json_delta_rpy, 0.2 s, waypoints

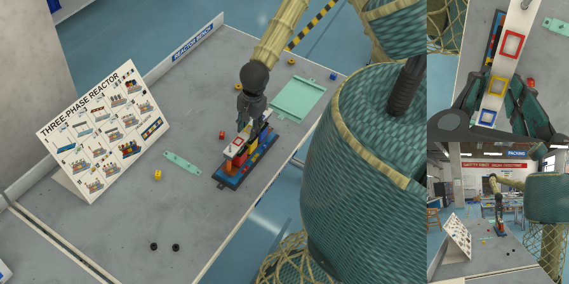R 462 -53 157, 0 0 -100, 99 12 0, 35. Base. Camera -100 744 1253, 43 -47 -77, -74 -68 0

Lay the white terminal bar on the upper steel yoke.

{"arm": {"position": {"x": 0.2, "y": -0.3, "z": -0.2}, "grip": 0.42}, "base": {"forward": -0.1, "left": 0.0, "turn_left": 0.0}}
